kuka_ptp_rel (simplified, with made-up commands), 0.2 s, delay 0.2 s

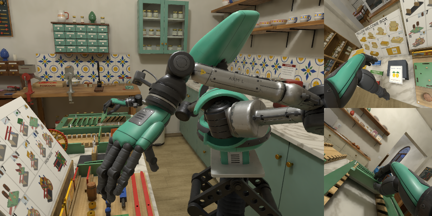R joints 51 38 -10 55 99 -41 -67, 733 -399 954, 64 25 -73, 66 31 69, 2, tips 16 39 124, 24 56 125, 7 56 125, -10 43 56, -22 42 51. L joints 77 143 -50 125 93 -75 47, 235 568 1130, 1 0 -100, -57 -82 -1, 96, tips 15 12 123, 21 -106 124, 4 -106 125, -13 -107 122, -28 -104 102. Torso joints 232. Base. Camera 105 936 1366, 19 -95 -25, -98 -20 2

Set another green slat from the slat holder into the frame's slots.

R: PTP_REL {A1 -0.07, A2 -0.71, A3 0.72, A4 -0.95, A5 0.74, A6 -0.43, A7 -3.00}
R: GRIP(0.0)
